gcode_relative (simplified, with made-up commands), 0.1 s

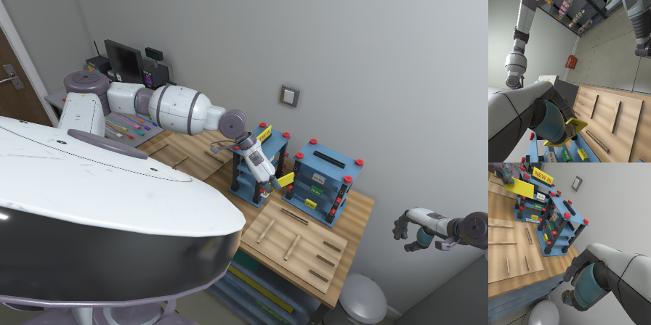R 754 -244 196, 0 0 -100, 60 80 1, 19, tips 22 39 153, 34 78 155, 9 78 154. L 580 171 237, 46 -15 -87, 29 96 -1, 0, tips 21 -47 153, 33 -67 155, 9 -68 154. Base. Camera 68 -180 890, 54 51 -67, 72 -69 5

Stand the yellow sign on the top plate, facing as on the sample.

T2 G91 G1 X5.5 Y-3.3 Z8.2 A-0.4 B0.3 C3.9 S0.0
T2 M100 (index) -0.7 1.2 -0.5
